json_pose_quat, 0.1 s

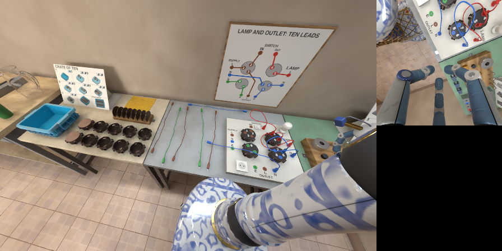R 301 -307 322, 1 -2 -100, 59 -81 2, 23, tips 0 -19 147, 18 10 146, -17 9 147. Base. Head 12 52. Camera 14 166 717, 61 12 -78, 20 -98 0
{"arm": {"position": [0.301, -0.307, 0.322], "rotation": [0.010, 0.951, 0.308, 0.000], "gripper": 0.023, "thumb": [0.000, -0.019, 0.147], "index": [0.018, 0.010, 0.146], "middle": [-0.017, 0.009, 0.147]}, "base": [0.000, 0.000, 0.000], "head": [0.202, 0.900]}

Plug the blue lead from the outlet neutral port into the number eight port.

{"arm": {"position": [0.301, -0.309, 0.311], "rotation": [0.001, 0.960, 0.279, 0.000], "gripper": 0.024, "thumb": [0.000, -0.020, 0.146]}}
